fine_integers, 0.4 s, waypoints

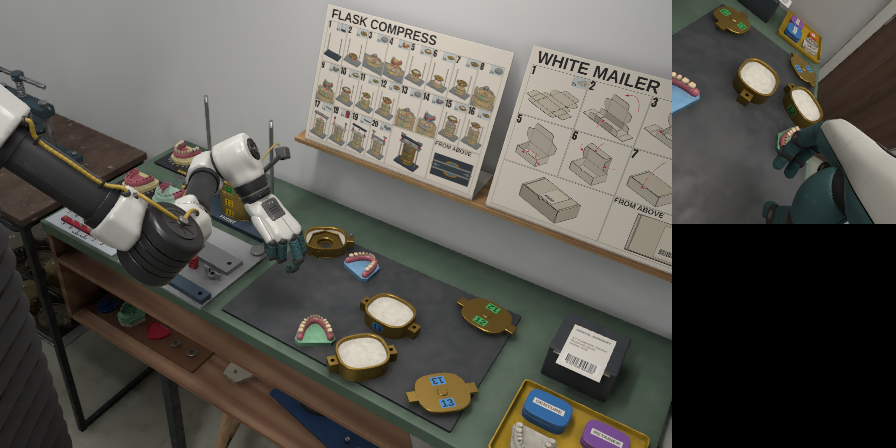R 255 -591 104, 0 0 -100, -62 -78 0, 32, tips 15 24 125, 24 70 125, 6 70 126, -10 40 66, -21 39 59. Base. Camera -743 -699 934, 80 1 -59, 4 -100 5
25542,-59061,10375,-29654,10345,-42,3156,1512,2367,12467,2412,7048,12527,626,7000,12557,-1019,3985,6582,-2138,3935,5939,0,0,0

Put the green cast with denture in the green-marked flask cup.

19831,-63486,9197,-25986,17622,2,3133,1493,2322,12468,2413,7032,12525,631,7079,12563,-1027,4021,6500,-2108,3934,5957,4,5,2
